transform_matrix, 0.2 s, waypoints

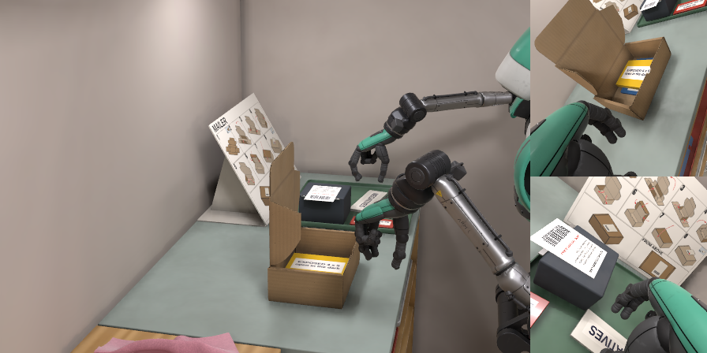R 503 -348 99, 0 1 -100, 100 -10 0, 45, tips 15 17 125, 24 77 125, 6 78 125, -10 41 66, -21 39 60. L 387 320 163, 0 0 -100, -80 60 0, 44, tips 15 -17 124, 23 -76 125, 6 -76 125, -10 -41 66, -22 -39 59. Base. Camera 250 1623 736, 25 -92 -31, -96 -26 -1
right matrix: 0.099 0.995 0.000 0.503 0.995 -0.099 0.008 -0.348 0.008 -0.001 -1.000 0.099; gripper: 0.045; thumb: 0.015 0.017 0.125; index: 0.024 0.077 0.125; middle: 0.006 0.078 0.125; ring: -0.010 0.041 0.066; little: -0.021 0.039 0.060
left matrix: -0.595 -0.803 -0.001 0.387 -0.803 0.595 0.005 0.320 -0.004 0.003 -1.000 0.163; gripper: 0.044; thumb: 0.015 -0.017 0.124; index: 0.023 -0.076 0.125; middle: 0.006 -0.076 0.125; ring: -0.010 -0.041 0.066; little: -0.022 -0.039 0.059
base: 0.000 0.000 0.000

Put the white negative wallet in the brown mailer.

right matrix: 0.134 0.991 -0.004 0.505 0.991 -0.134 0.016 -0.379 0.016 -0.006 -1.000 0.091; gripper: 0.067; thumb: 0.015 0.006 0.125; index: 0.024 0.088 0.126; middle: 0.006 0.088 0.125
left matrix: -0.595 -0.803 -0.001 0.388 -0.803 0.595 0.005 0.321 -0.003 0.004 -1.000 0.163; thumb: 0.015 -0.017 0.125; middle: 0.007 -0.077 0.125
